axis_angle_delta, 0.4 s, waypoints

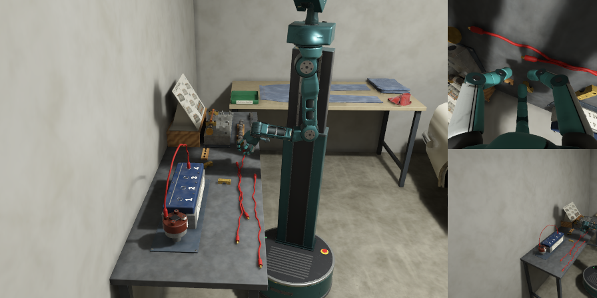R 25 -321 108, -15 -49 -86, 99 -8 -13, 29, tips 0 -30 152, 17 10 152, -17 10 152. Base. Camera 1849 287 1069, -83 -33 -44, -37 93 -1

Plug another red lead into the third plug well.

position: -10.5 -3.5 -3.6; rotation: 0.67 0.65 0.35 28.1; gripper: 2.9; thumb: 0.0 -0.1 0.0; index: 0.1 0.0 0.0; middle: 0.0 0.0 0.0
base: 0.0 0.0 0.0
